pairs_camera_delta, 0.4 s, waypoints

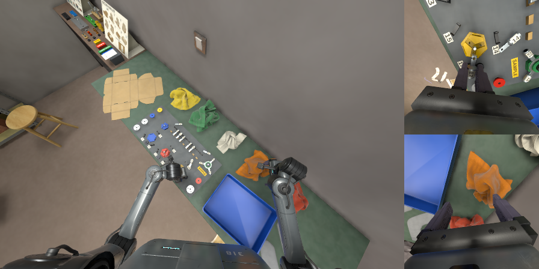R 339 205 698, 0 36 93, 7 -93 36, 94. L -135 248 818, 0 36 93, 97 -22 9, 21. Base. Camera 928, 0 -36 -93

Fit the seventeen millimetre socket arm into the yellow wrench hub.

R: position x=+0 y=+0 z=+0 | L: position x=-1 y=+7 z=+19 rotation rx=+0.0 ry=+0.5 rz=-0.2 grip=-21 | base forward=+0 left=+0 turn_left=+0.0
